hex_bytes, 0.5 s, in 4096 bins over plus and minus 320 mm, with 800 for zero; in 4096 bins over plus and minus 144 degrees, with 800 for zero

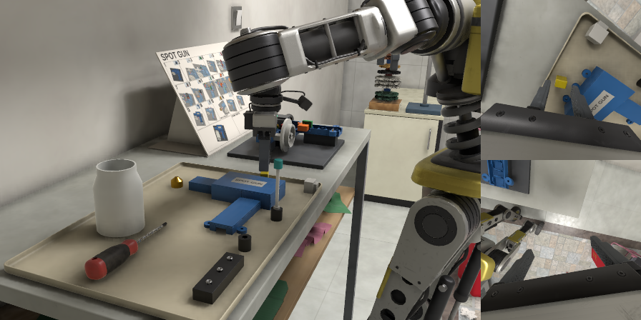R 436 170 1446, 0 100 0, -4 0 100, 110. L 56 338 1013, 0 100 0, -11 0 -99, 40. Base. Camera 391, 0 31 95, 100 -1 0

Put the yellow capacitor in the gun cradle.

800800800800800800000802801873800800800A3D800800800
